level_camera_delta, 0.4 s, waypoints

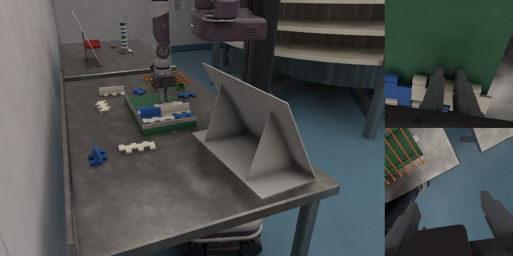R -83 144 1838, 0 100 0, -8 0 100, 94. L -120 475 1211, 1 100 0, 93 -1 37, 18. Base. Camera 520, 0 44 90, 100 0 0

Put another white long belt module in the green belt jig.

R500500499500500500500 L502501498500501500482 B500500500
